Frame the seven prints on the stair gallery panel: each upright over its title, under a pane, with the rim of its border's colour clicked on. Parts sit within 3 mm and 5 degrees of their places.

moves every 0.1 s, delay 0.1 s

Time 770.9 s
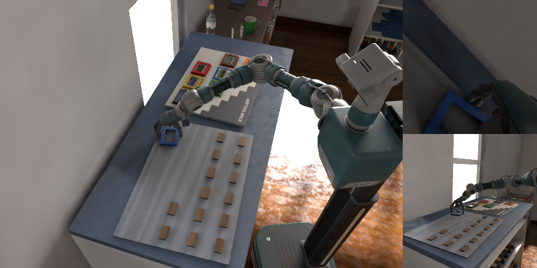C548 R472777497500600500400500506078t515500624i524594625m506594625r490540566l478539560e569712533

Rt500506500i500495500m500495500
Rt500501500m500499500
Rt500506500i500499500m500498500l501500499
Rt500515501i500495501m500494500r500500498l501500498
Rt501524499i499491500m500490499r500500497l501500497
Rt501524499i499489501m500489499r500500497
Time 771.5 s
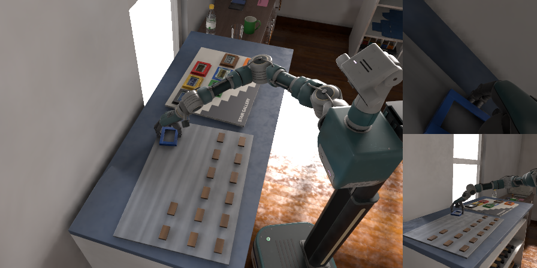C548 R472777497500600500400500506071t515505625i524591626m506591625r490540564l479539558e569712532

Ri499488500m500488499r500500497l501500497
Rr500500497
Rr500500497l500500498
R501499499t501523498r500500497l500500498
R501495499
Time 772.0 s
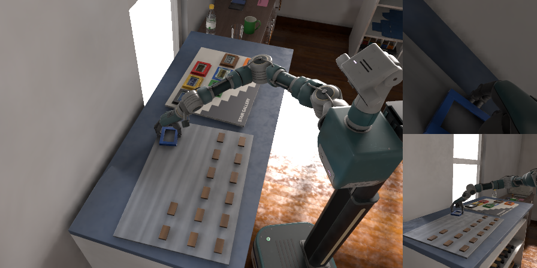C548 R472777497500600500400500506071t515505625i523591625m506591625r490540560l479539554e569712532

R502489500r500501497l500501498
R505480505
R509474513500501500500
R516476526500502499500r499501499l500501499
R523482537501503499500
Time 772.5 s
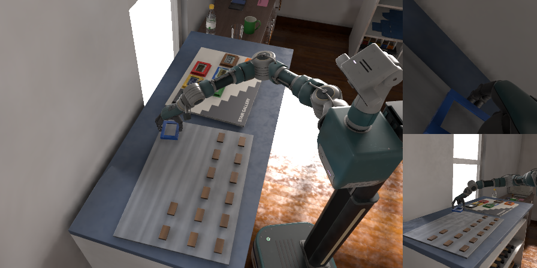C548 R475768504501600500400501508070t515505624i523591625m506591625r490541557l479540552e575708537

R526489544501503499500
R527495546500503499500r500501499l500501499
R528498546500503498500
R528499546500503498500
R527499546500504499500
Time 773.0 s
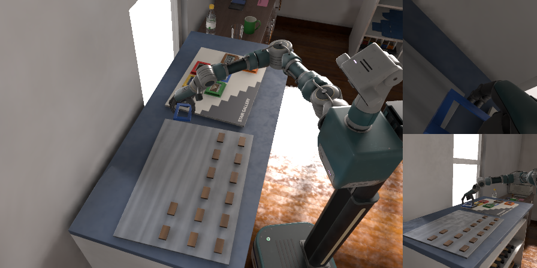C548 R490765529503600500401503514070t515505624i523591625m506591625r490542556l478542551e592700545

R527499547501504499500
R528499547501503498500
R528499546500503498500
R527500546500503499500
R527499546501504499500
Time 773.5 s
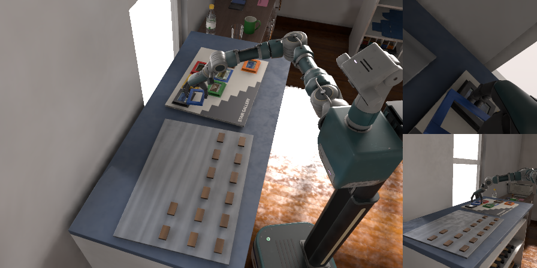C548 R504765554506600501402505520070t515505624i523591625m506591625r490542556l478542551e605693548

R527499546501504498500
R527499546500503499500e512496502
R528499546500503499500e512499501
R528498546501503499500
R528499546501503499500
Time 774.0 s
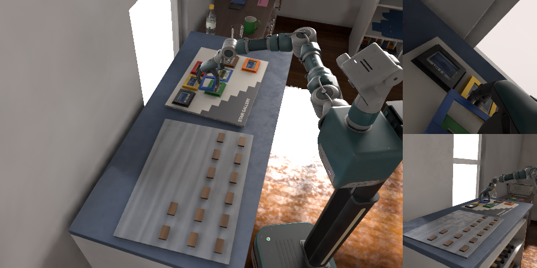C548 R519765580508600501404508526070t515505624i523591625m506591625r490542556l478542551e613690548

R527499546501504499500
R526500545501504498500
R525502543501503498500
R521506535500502499500
R516510526500502500500
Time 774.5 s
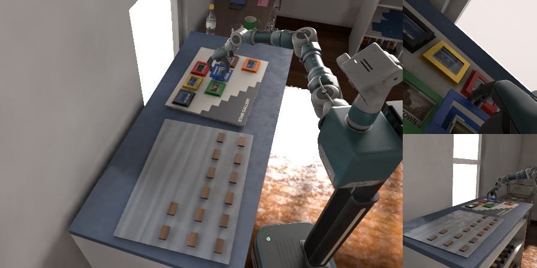C548 R532767604511599501406510532070t515505624i523591625m506591625r490542556l478542551e612691548

R509512513
R504510503
R501505498
R501501498
hold
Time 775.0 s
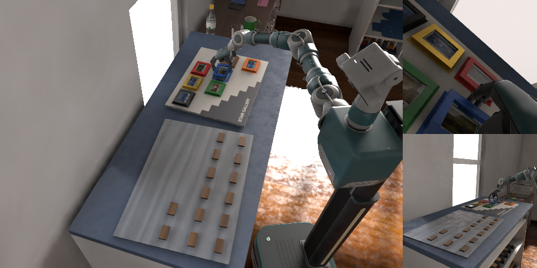C548 R535771608511599501406510533070t515505624i523591625m506591625r490542556l478542551e609693548

hold
R501501499
R502503499501501499500
R502504499
R501503498
R501502499500500501500
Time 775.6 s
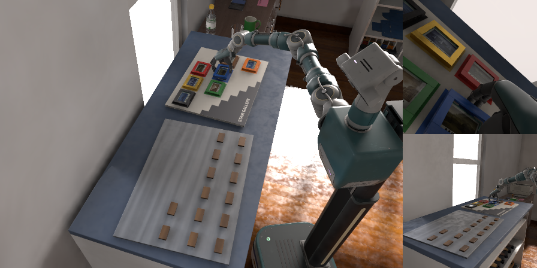C548 R535773609512599502407511534070t515505624i523591625m506591625r490542556l478542551e609693548

R502500500499500501500
R503499499498500501500
R504499498498500501500
R504500498498500503500
R503500498500500505500
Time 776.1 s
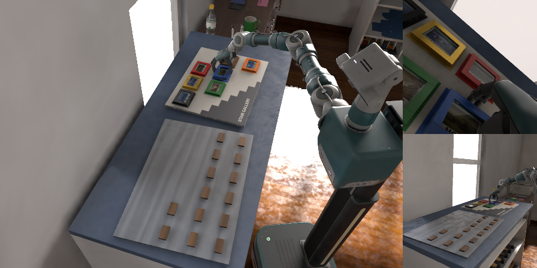C548 R536774609510600499406510533070t516506624i524591625m506591625r490542556l478542551e609694548

R502502498502500507500
R503502497502500507500
R503501498501500504500
hold
hold
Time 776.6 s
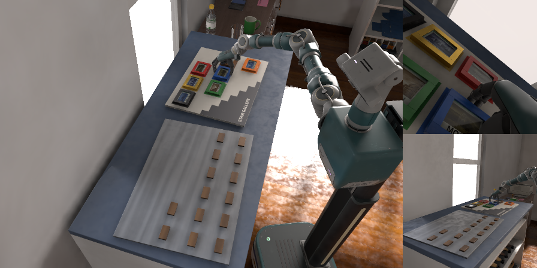C548 R536775609500600501406500533070t516506624i524591625m506591625r490542556l478542551e612692548

hold
R501499498t500511500i500494501m500494500
Rt500499500i500499500m500499500
Ri500501500m500501500
R501498498t500499500i500502500m500502500
R501497498t500499500i500502500m500502500
R501495498t500498500i500502500m500503500
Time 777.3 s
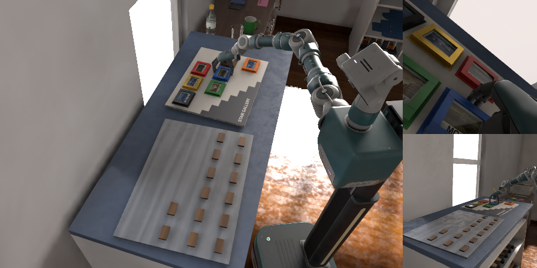C548 R536775609501600501406500533075t516503624i524594625m506593625r490542556l478542551e612692548

R500492498t500498500
R499490498500501501500t500497500i499500500m500501500r500498503l500500502
R499493498t499497500i500499500m500499500r500498506l501498505
R500496498t499498500r500499505l500499503
Rr500500503l501498505
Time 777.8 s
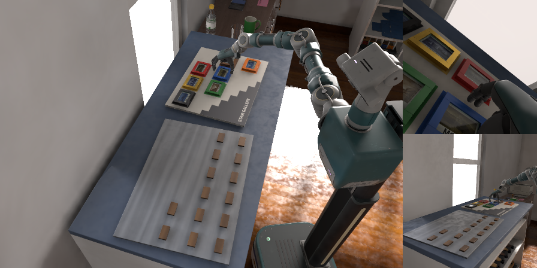C548 R536772609500600501406499534080t515499624i524594625m506595625r490540560l478541554e613692548

Rr500500502
Rr500500502l501499504
R501499498r500500502l500500502
Rt500506500i500494500m500494500r500500503
Rt500511500i500489500m500489500l500500501
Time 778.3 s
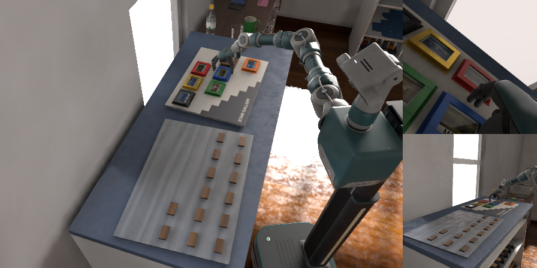C548 R536772609500600501406500534078t515500624i524593625m506593625r490540564l478539559e613692548

Rt500512500i500488500m500488500
Rt500502500i500499500m500499500
Rt500509500i500496500m500496500r500500499l501500498
Rt500503500i500498500r500500501l501500500
Rt500505500i500496500r500500499l500500499
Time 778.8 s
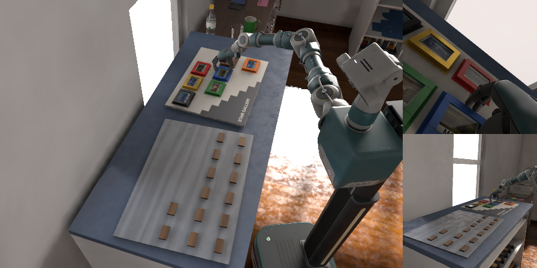C548 R536772609500600501406499534053t515514625i524582625m506582625r490540565l479539559e613692548

Rt500499500i500499500r500500501l500500501
R501500498
R500501498
R500503498
R501506498
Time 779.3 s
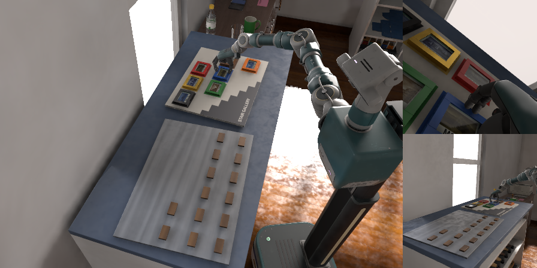C548 R535773609499600500406499534053t515512624i524581625m506581625r490540566l479539560e612692548

R501509498
R500513498
R500516498
R500518498t500501500
R500519498
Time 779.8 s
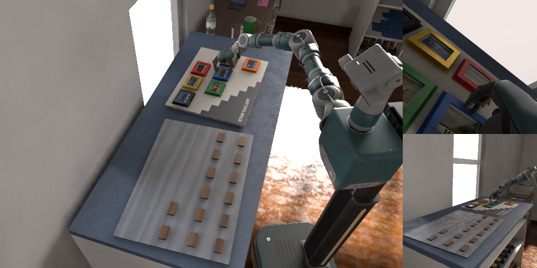C548 R535773609499600500406499535054t515512624i524580625m506581625r490540566l479539560e610693548

hold
Rt500502501
Rm500501501
Ri499501500
R500513497t499495501i499507500m500507501
R500502497t499488501i498514500m499515501
R500494498t499479499i498521499m499522500
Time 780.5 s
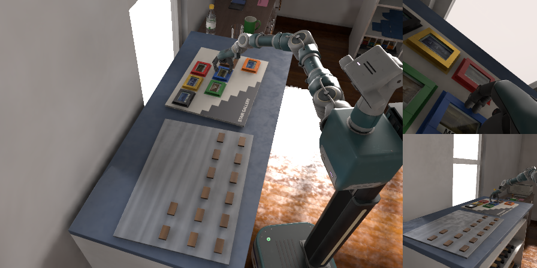C548 R536773609500600500406500535054t516513624i524583625m507582625r490540566l479539560e611693548

R500490498t500476497i499518499m499529499
R501484495t500488499i501507500m500515499
R504479495i501501500m501501500
R509474496t500501501
R515471496m500495501
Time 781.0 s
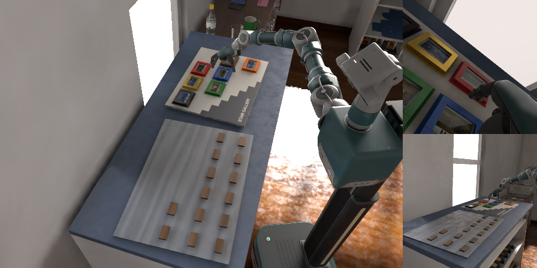C548 R536766609500600501406499534096t515489623i523603625m506606625r490540566l479539560e617689548

R523470494
R531471492m500499500
R532475492
R527482493
R517490496
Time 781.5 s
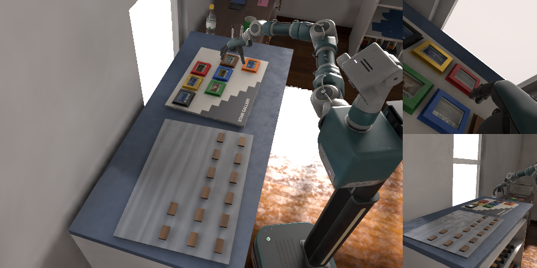C548 R550752606499600501406499534096t515490624i523603625m506603625r490540566l479539560e633679545

R507497498
hold
hold
hold
hold
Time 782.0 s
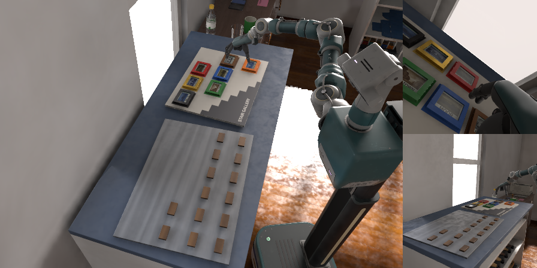C548 R553751605499600500406499534096t515490624i523603625m506603625r490540566l479539560e634678545

hold
hold
hold
hold
hold
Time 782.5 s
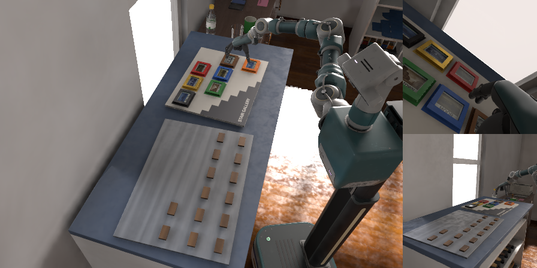C548 R553751605500600500406499534096t515490624i523603625m506603625r490540566l479539560e634678545

hold
hold
hold
hold
hold
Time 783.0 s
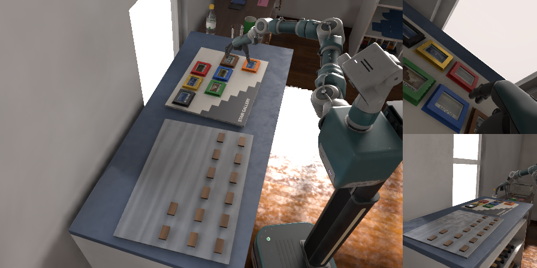C548 R553751605500600500406499534096t515490624i523603625m506603625r490540566l479539560e634678545

done
